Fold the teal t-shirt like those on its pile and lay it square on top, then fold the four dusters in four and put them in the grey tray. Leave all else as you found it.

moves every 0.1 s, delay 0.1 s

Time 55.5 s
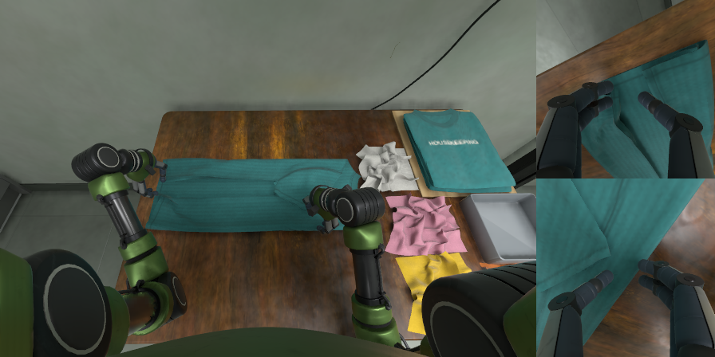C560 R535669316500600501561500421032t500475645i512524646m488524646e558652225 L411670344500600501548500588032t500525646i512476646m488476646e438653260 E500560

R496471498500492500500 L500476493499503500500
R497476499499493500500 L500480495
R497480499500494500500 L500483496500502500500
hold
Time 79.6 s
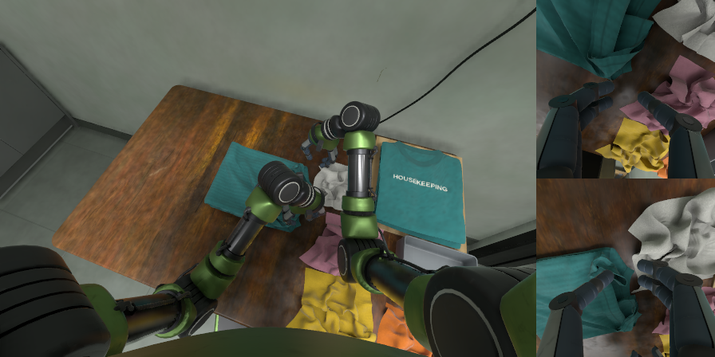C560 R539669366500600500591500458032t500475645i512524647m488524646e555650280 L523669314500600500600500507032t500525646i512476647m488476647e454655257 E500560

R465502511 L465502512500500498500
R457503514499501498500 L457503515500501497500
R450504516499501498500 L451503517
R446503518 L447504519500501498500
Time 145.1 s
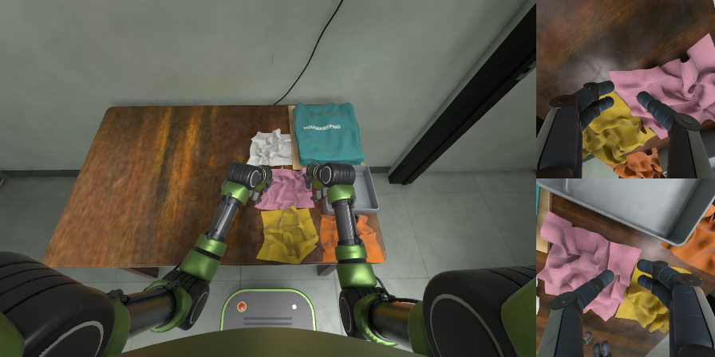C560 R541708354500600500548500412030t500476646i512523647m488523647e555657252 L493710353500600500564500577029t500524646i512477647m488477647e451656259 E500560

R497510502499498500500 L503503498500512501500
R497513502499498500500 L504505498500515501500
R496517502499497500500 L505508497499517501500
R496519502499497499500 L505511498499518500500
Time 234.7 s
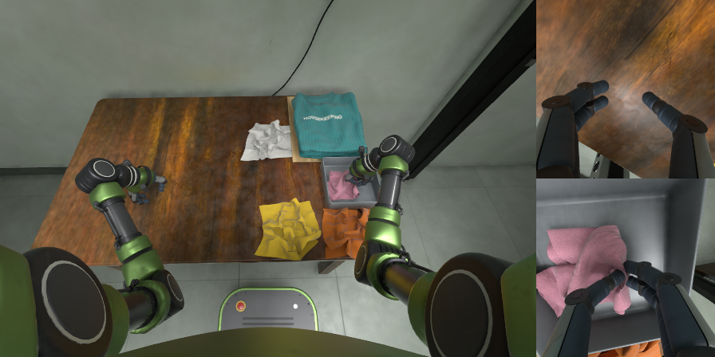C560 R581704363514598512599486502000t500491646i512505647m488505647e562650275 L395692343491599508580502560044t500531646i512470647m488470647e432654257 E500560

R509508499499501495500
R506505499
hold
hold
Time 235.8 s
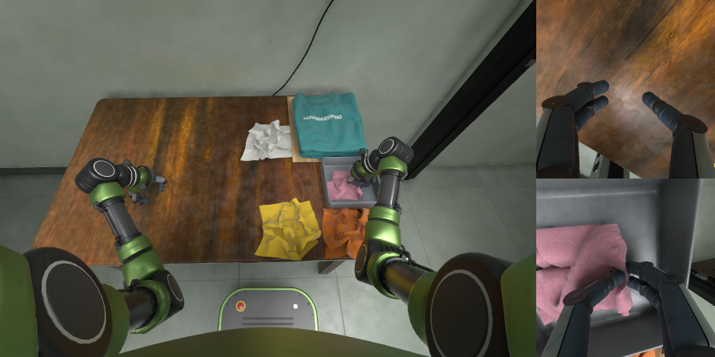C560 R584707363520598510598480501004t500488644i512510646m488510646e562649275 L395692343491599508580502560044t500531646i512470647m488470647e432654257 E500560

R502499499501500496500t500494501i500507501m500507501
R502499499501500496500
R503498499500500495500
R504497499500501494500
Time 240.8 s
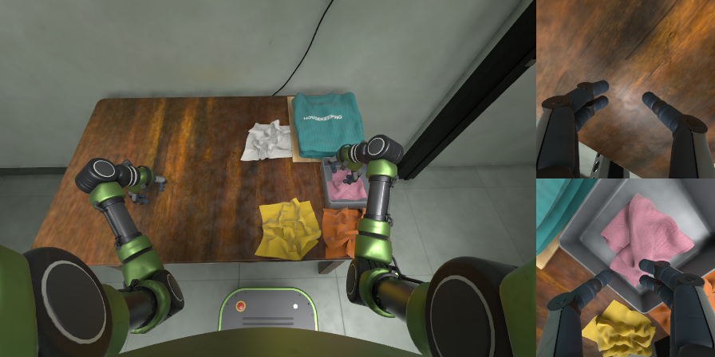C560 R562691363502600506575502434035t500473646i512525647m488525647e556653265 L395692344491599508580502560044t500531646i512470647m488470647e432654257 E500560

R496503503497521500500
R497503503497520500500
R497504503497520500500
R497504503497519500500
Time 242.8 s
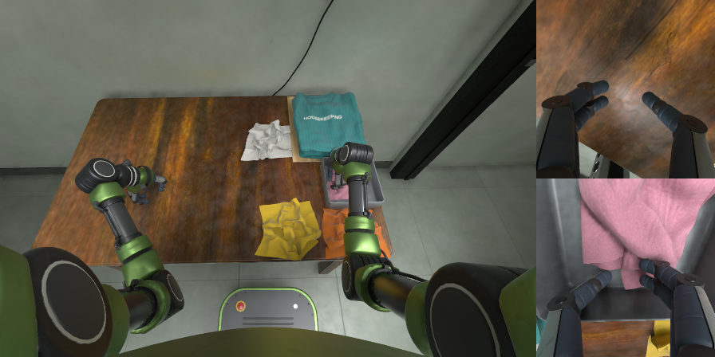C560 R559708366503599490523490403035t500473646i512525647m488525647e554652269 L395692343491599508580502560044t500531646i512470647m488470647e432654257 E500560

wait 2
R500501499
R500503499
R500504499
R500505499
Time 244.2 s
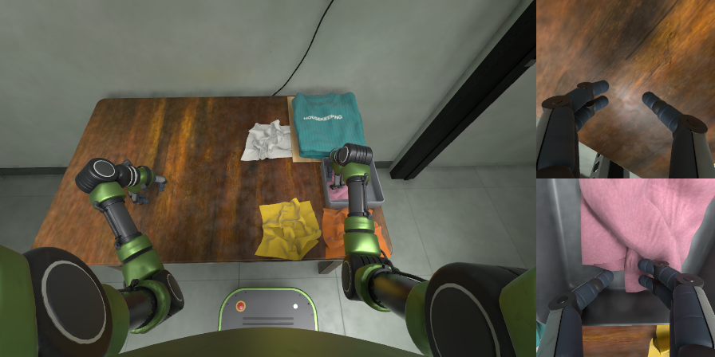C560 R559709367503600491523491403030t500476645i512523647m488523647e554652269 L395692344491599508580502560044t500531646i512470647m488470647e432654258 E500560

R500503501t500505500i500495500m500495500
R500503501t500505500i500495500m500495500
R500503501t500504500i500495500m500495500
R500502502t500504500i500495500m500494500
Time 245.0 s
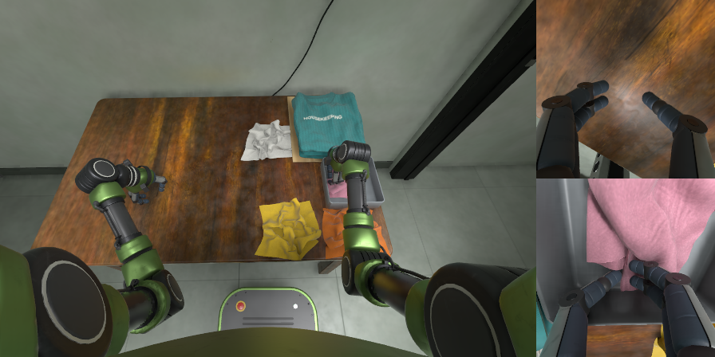C560 R559709370503600491523490403008t500487645i512512647m488511647e554651272 L395692344491599508580502560044t500531646i512470647m488470647e432654257 E500560

R500502501t500505500i500494500m500494500
Rt500505500i500494500m500494500
Rt500505500i500494499m500494499
Rt500501499i500493499m500494499
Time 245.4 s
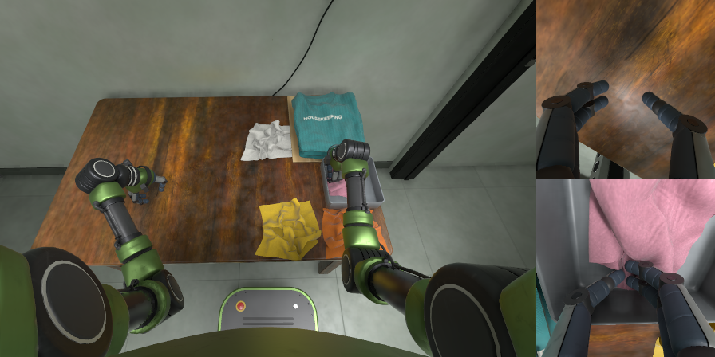C560 R558709371503600491523490403000t500491646i512507648m488506648e554651273 L395692344491599508580502560044t500531646i512470647m488470647e432654257 E500560

Rt500506497i500494497m500493497
Rt500511495i500491496m500490496
Rt500515494i500489495m500489495
Rm500489495
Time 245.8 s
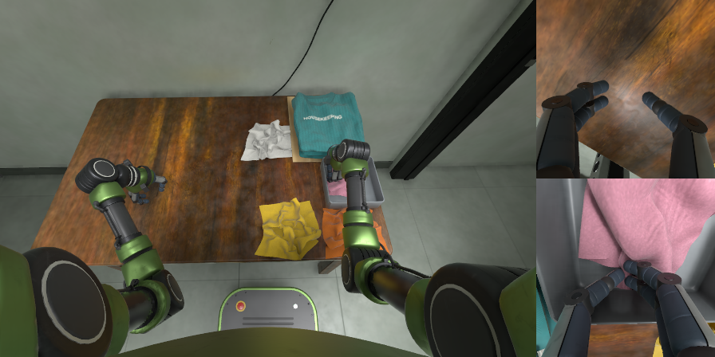C560 R558709371503600491523490403000t500490646i512506647m488505648e554651273 L395692344491599508580502560044t500531646i512470647m488470647e432654258 E500560

hold
Rt500513494
R501500498
R501497498501500501500
R502492498502500501500
R503486499
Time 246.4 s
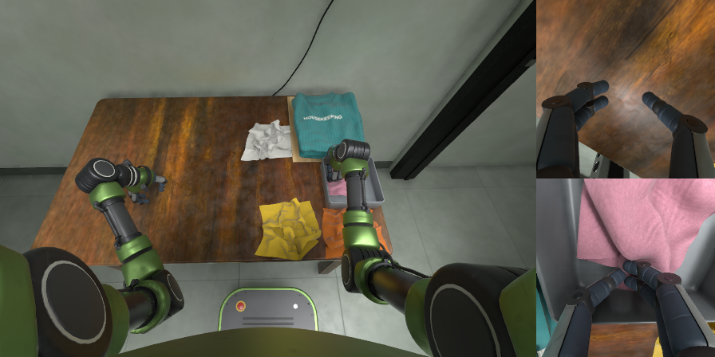C560 R558709371502600491523490403000t500492646i512505647m488504647e554651272 L395692344491599508580502560044t500531646i512470647m488470647e432654258 E500560

R503482500503500500500
R503480500503500500500
R503481501503500499500
R503484501
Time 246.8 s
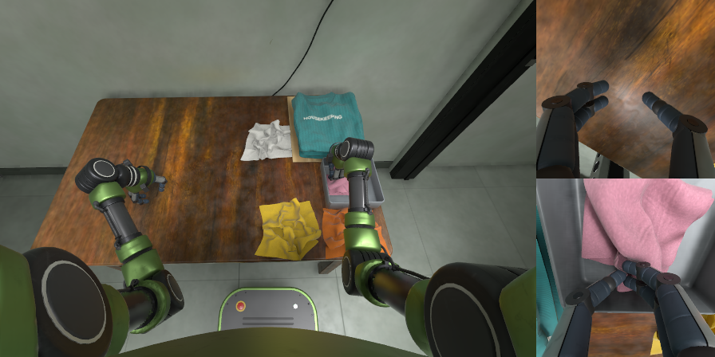C560 R559703371502600494523493403000t500492646i512504647m488503647e554652271 L395692343491599508580502560044t500531646i512470647m488470647e432654257 E500560

R502488501502500499500
R501492501
hold
hold
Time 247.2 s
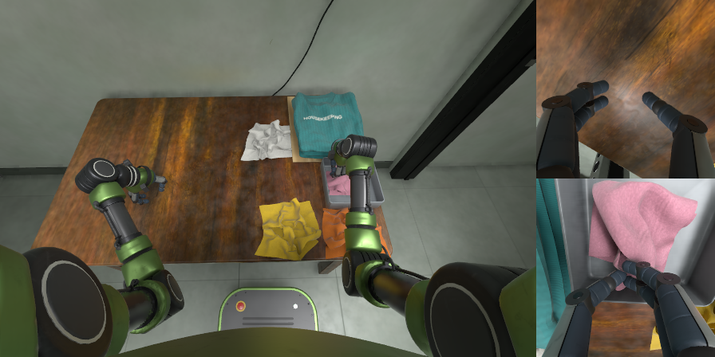C560 R560700371503600496523495403000t500492646i512504647m488503647e554652271 L395692343491599508580502560044t500531646i512470647m488470647e432654257 E500560

hold
hold
R501496499
R502491499502499500500
R504484499503497499500
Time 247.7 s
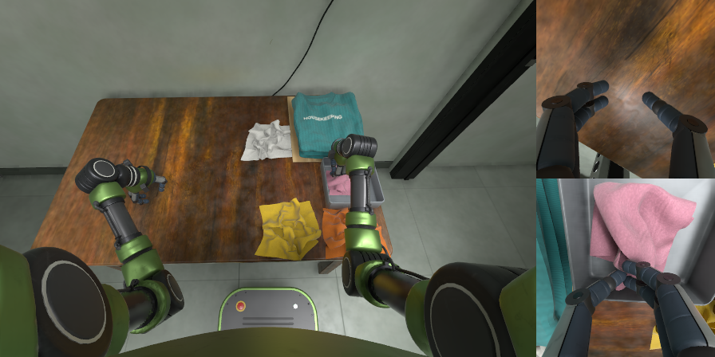C560 R560699371503600496523496403000t500492646i512504647m488503647e554652271 L395692343491599508580502560044t500531646i512470647m488470647e432654257 E500560

R504479499504496499500
R504474499505494499500
R503471499506493499500
R503468499507492498500
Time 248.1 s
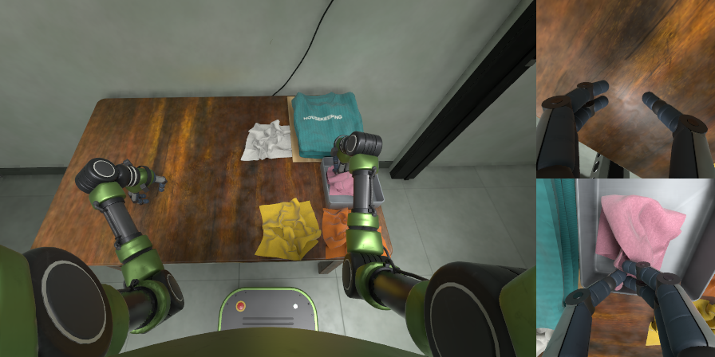C560 R561693371504600501527499404000t500492646i512504647m488503647e554652270 L395692343491599508580502560044t500531646i512470647m488470647e432654257 E500560

R502467499507492498500
R500467499507492497500
R498467499507491497500
R496467499507490497500
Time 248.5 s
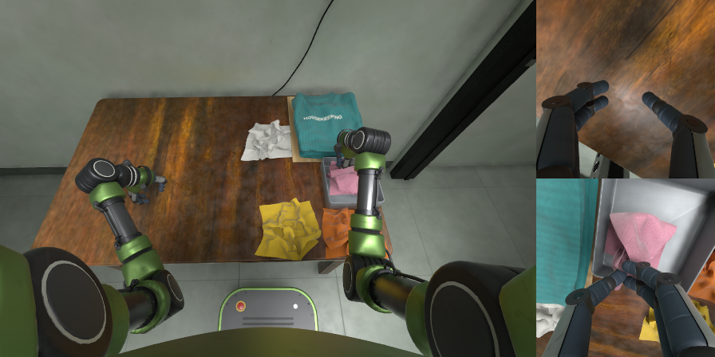C560 R561681372507599510537507407000t500492646i512504647m488503647e554652268 L395692343491599508580502560044t500531646i512470647m488470647e432654257 E500560

R494467500508490497500
R493468500508490496500
R491468500507490496500
R490469500507490496500
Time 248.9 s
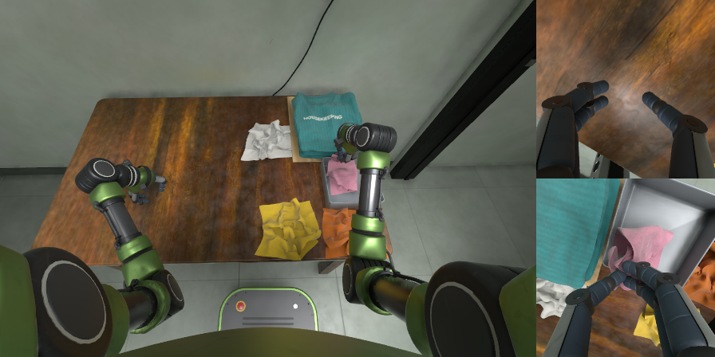C560 R559671372509598519547513413000t500492646i512504647m488503647e554653267 L395692343491599508580502560044t500531646i512470647m488470647e432654257 E500560

R489470501506490497500
R487472501506491497500
R485472501505491498500
R482474500505492498500
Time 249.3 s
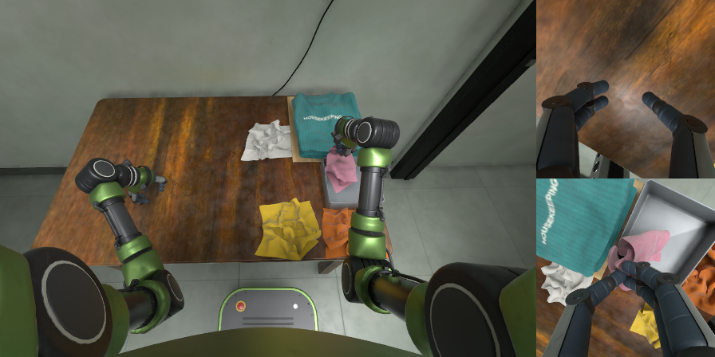C560 R556663373510596526555516418000t500492646i512504647m488503647e554653268 L395692344491599508580502560044t500531646i512470647m488470647e432654257 E500560

R481474500505492498500
R480477500504493498500
R480479500504494498500
R483483501503495498500
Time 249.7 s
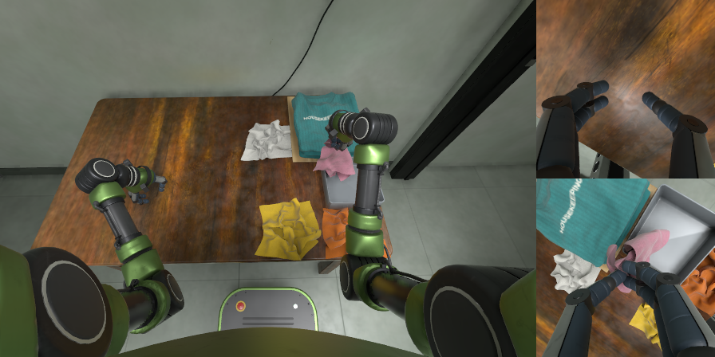C560 R550656373510595531562518424000t500492646i512504647m488503647e553652269 L395692344491599508580502560044t500531646i512470647m488470647e432654257 E500560

R486487500502496499500
R491492500
hold
hold
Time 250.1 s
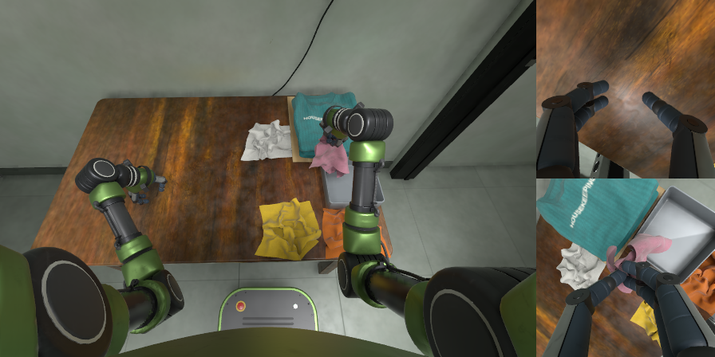C560 R546652374510594534566519427000t500492646i512504647m488503647e552652271 L395692344491599508580502560044t500531646i512470647m488470647e432654257 E500560

hold
hold
hold
hold
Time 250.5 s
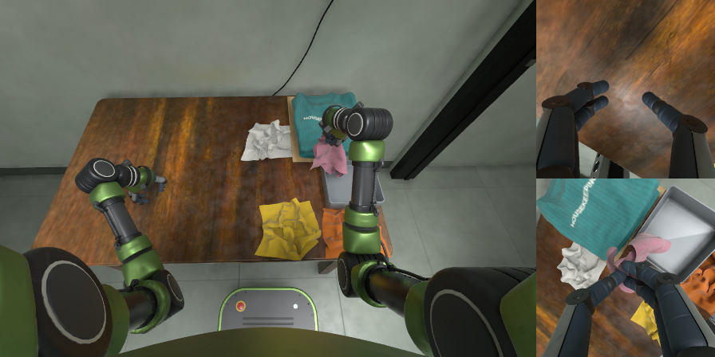C560 R545651374510594534566519427000t500492646i512504647m488503647e551652271 L395692343491599508580502560044t500531646i512470647m488470647e432654257 E500560

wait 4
R497494499501499499500
R493487499501498499500
R486478499502497499500
R481471498502496500500
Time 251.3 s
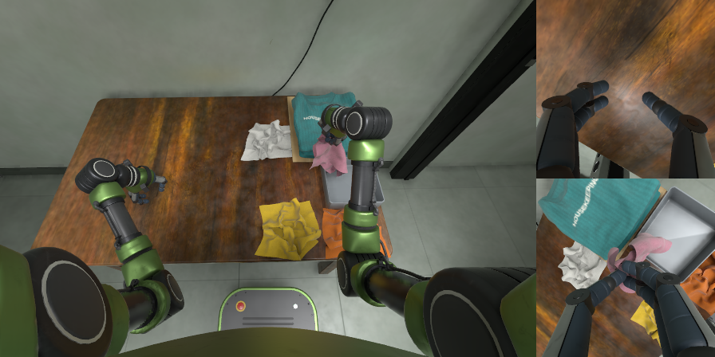C560 R544650374510593534567519428000t500492646i512504647m488503647e551651271 L395692343491599508580502560044t500531646i512470647m488470647e432654257 E500560

R476469498502495500500
R472470498502494500500
R469475499502494499500
R466479498502494499500
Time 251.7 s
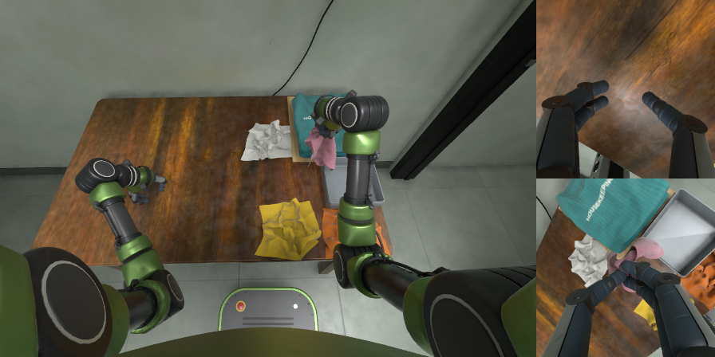C560 R535640374508592537571521433000t500492646i512504647m488503647e549649277 L395692344491599508580502560044t500531646i512470647m488470647e432654257 E500560

R464484498501493499500
R462486498501493500500
R460489497501492500500
R458490497501492500500
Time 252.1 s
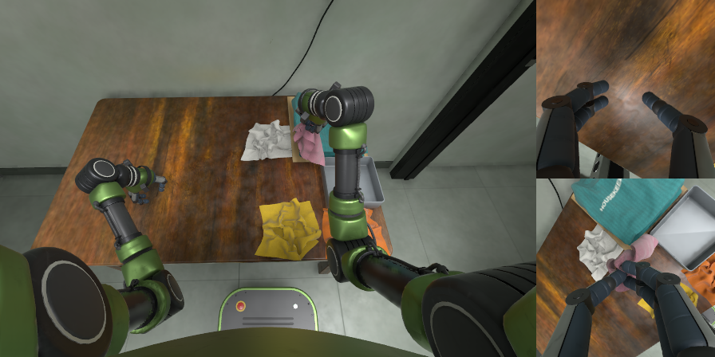C560 R525635373507592539575521438000t500492646i512504647m488503647e546648280 L395692343491599508580502560044t500531646i512470647m488470647e432654257 E500560

R458492496501492500500
R459494496500493500500
R464496496500494500500
R471497497500495500500
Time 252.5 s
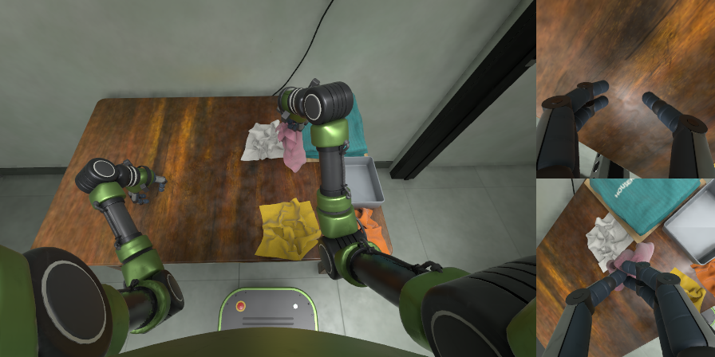C560 R510633372504592540581520445000t500492646i512504647m488503647e540647282 L395692343491599508580502560044t500531646i512470647m488470647e432654257 E500560

R482498497
R491499498
hold
hold
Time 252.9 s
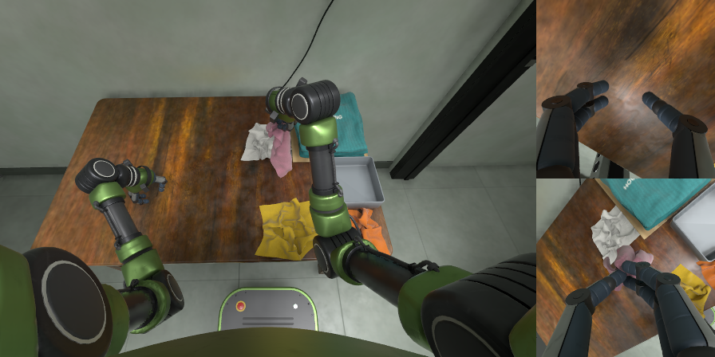C560 R505633372503592540582520447000t500492646i512504647m488503647e538646283 L395692343491599508580502560044t500531646i512470647m488470647e432654257 E500560

hold
hold
hold
R502500499
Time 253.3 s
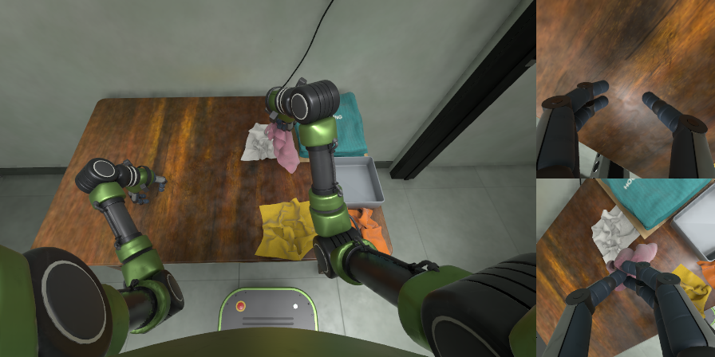C560 R505633372503592540582521447000t500492646i512504647m488503647e538646283 L395692343491599508580502560044t500531646i512470647m488470647e432654257 E500560

hold
hold
hold
hold
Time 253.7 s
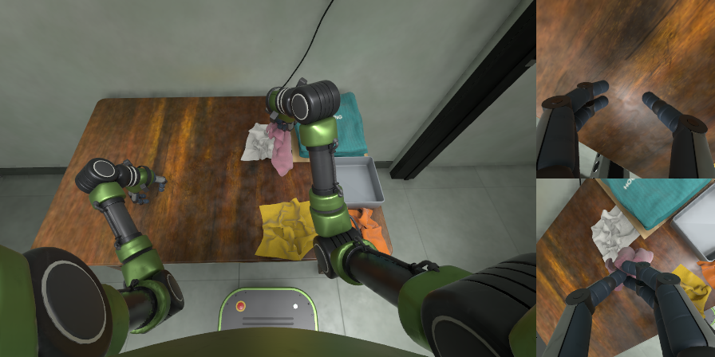C560 R505633372502592540582521447000t500492646i512504647m488503647e538646283 L395692343491599508580502560044t500531646i512470647m488470647e432654257 E500560

hold
hold
hold
hold
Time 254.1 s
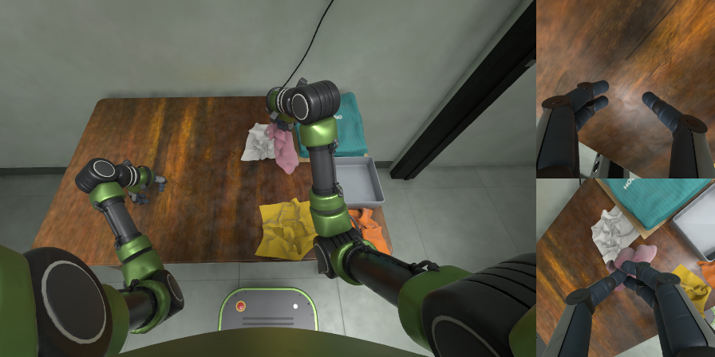C560 R505633372503592540582521447000t500492646i512504647m488503647e538646283 L395692343491599508580502560044t500531646i512470647m488470647e432654257 E500560

hold
hold
hold
hold
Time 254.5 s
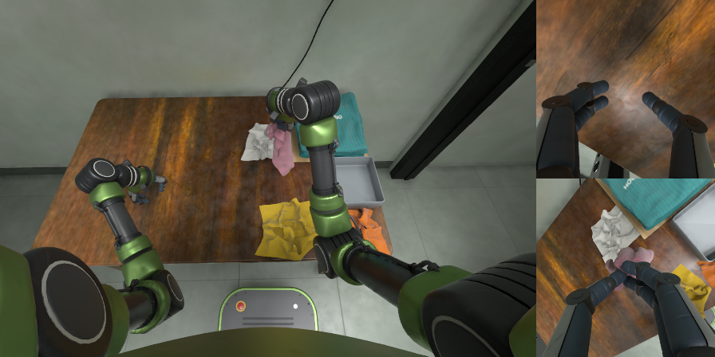C560 R505633372503592540582521447000t500492646i512504647m488503647e538646283 L395692343491599508580502560044t500531646i512470647m488470647e432654257 E500560

R500504498500499500500
R499509497
R497516497499498500500
R495521496499498500500
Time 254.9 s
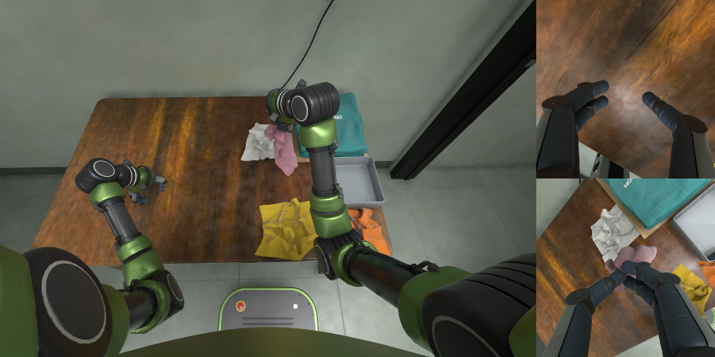C560 R505635372502592540583520448000t500492646i512504647m488503647e539647282 L395692343491599508580502560044t500531646i512470647m488470647e432654257 E500560

R492526496498497500500
R489529496498496500500
R485532496498495499500
R482534496498494499500
